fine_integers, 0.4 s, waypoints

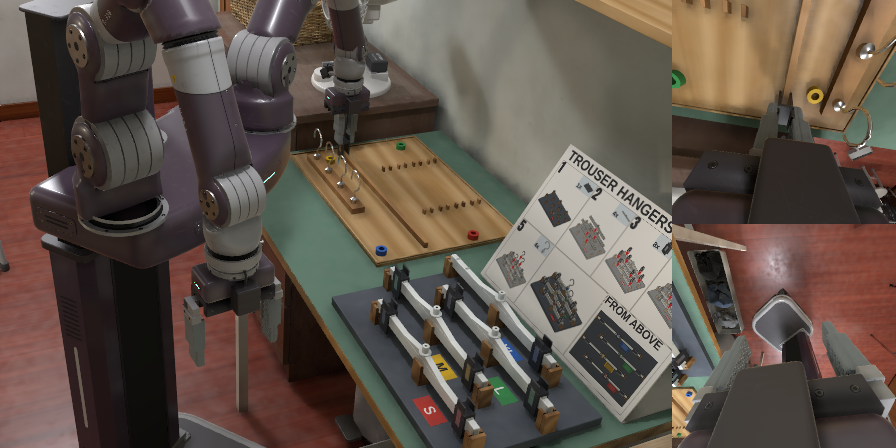R 310 -277 212, 0 0 -100, -52 -85 0, 94. L 25 625 60, -1 0 -100, -62 -78 0, 18. Base. Camera 780 -980 931, -36 76 -53, 89 46 6
30951,-27699,21185,-30232,8520,55,9400,2528,62535,6002,29640,-10384,-86,1845,0,0,0

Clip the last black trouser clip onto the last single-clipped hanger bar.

30946,-27702,21186,-30221,8520,72,9400,2628,62439,7537,29637,-10391,-87,22,-16,10,1
